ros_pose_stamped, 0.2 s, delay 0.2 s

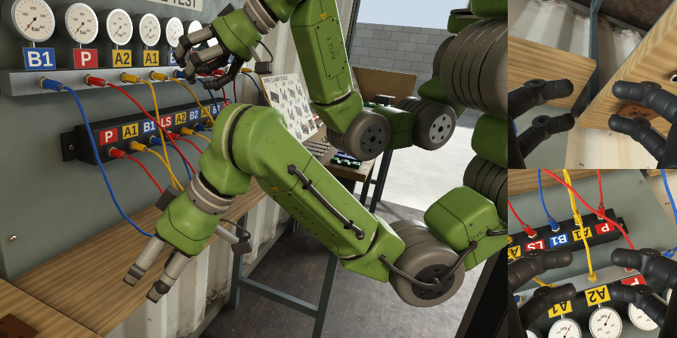R 550 175 373, 69 15 -70, 4 97 25, 32, tips 19 -24 131, 18 24 130, -18 24 131, -18 -24 131. L 456 395 122, 47 17 -87, -34 94 0, 33, tips 18 24 131, 18 -24 131, -18 -24 131, -18 24 131. Base. Camera 176 708 452, 37 -86 -36, -90 -43 10
right_pose: {position: {x: 0.5499, y: 0.1747, z: 0.3725}, orientation: {x: 0.064, y: 0.920, z: 0.110, w: 0.370}}
right_gripper: {position: 0.0319}
right_thumb: {thumb_x: 0.0188, thumb_y: -0.0239, thumb_z: 0.1308}
right_index: {index_x: 0.0184, index_y: 0.0240, index_z: 0.1304}
right_middle: {middle_x: -0.0184, middle_y: 0.0242, middle_z: 0.1308}
right_ring: {ring_x: -0.0184, ring_y: -0.0242, ring_z: 0.1306}
left_pose: {position: {x: 0.4557, y: 0.3955, z: 0.1218}, orientation: {x: -0.166, y: 0.952, z: 0.046, w: 0.254}}
left_gripper: {position: 0.0325}
left_thumb: {thumb_x: 0.0182, thumb_y: 0.0243, thumb_z: 0.1305}
left_index: {index_x: 0.0184, index_y: -0.0242, index_z: 0.1307}
left_middle: {middle_x: -0.0184, middle_y: -0.0244, middle_z: 0.1306}
left_ring: {ring_x: -0.0184, ring_y: 0.0237, ring_z: 0.1307}
base: {forward: 0.0000, left: 0.0000, turn_left: 0.000}

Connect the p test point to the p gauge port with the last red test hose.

right_pose: {position: {x: 0.5264, y: 0.0784, z: 0.3497}, orientation: {x: 0.085, y: 0.924, z: 0.071, w: 0.366}}
right_gripper: {position: 0.0317}
right_index: {index_x: 0.0184, index_y: 0.0241, index_z: 0.1304}
right_middle: {middle_x: -0.0184, middle_y: 0.0242, middle_z: 0.1305}
right_ring: {ring_x: -0.0184, ring_y: -0.0239, ring_z: 0.1306}
left_gripper: {position: 0.0326}
left_thumb: {thumb_x: 0.0182, thumb_y: 0.0246, thumb_z: 0.1309}
left_index: {index_x: 0.0184, index_y: -0.0246, index_z: 0.1306}
left_middle: {middle_x: -0.0184, middle_y: -0.0247, middle_z: 0.1307}
left_ring: {ring_x: -0.0184, ring_y: 0.0240, ring_z: 0.1308}
base: {forward: 0.0001, left: -0.0001, turn_left: 0.000}
